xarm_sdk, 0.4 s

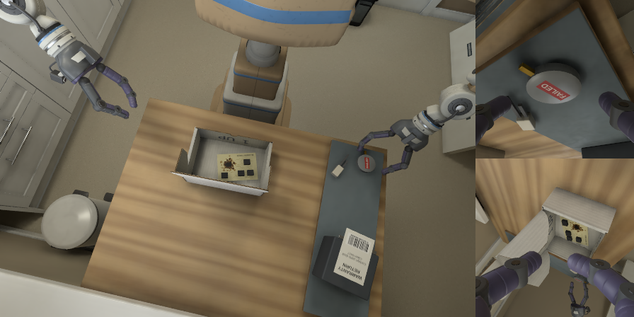R 430 -270 1052, 33 64 -69, -90 0 -43, 22, tips 0 -20 146, 0 19 146. L 357 392 879, 40 -29 -87, 59 81 0, 79, tips 0 48 146, 0 -47 147. Base. Camera 641 5 1547, -28 -1 -96, -20 98 5
right.set_servo_cartesian([429.9, -270.0, 1051.6, -148.2, 35.6, -70.1])
right.set_gripper_position(151)
right.move_thumb(0.0, -19.8, 145.9)
right.move_index(0.0, 19.2, 146.2)
left.set_servo_cartesian([356.7, 391.7, 879.3, -179.7, 29.7, 144.2])
left.set_gripper_position(530)
left.move_thumb(0.0, 47.8, 145.9)
left.move_index(0.0, -47.5, 146.7)
base.move(0.0, 0.0, 0.0)

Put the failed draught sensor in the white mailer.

right.set_servo_cartesian([429.7, -270.1, 1051.6, -148.1, 35.7, -70.0])
right.set_gripper_position(156)
right.move_index(0.0, 19.1, 146.1)
left.set_servo_cartesian([364.1, 385.9, 857.0, -179.9, 29.9, 144.3])
left.set_gripper_position(528)
left.move_thumb(0.0, 47.5, 146.0)
left.move_index(0.0, -47.4, 146.8)
base.move(0.1, 0.1, 0.0)
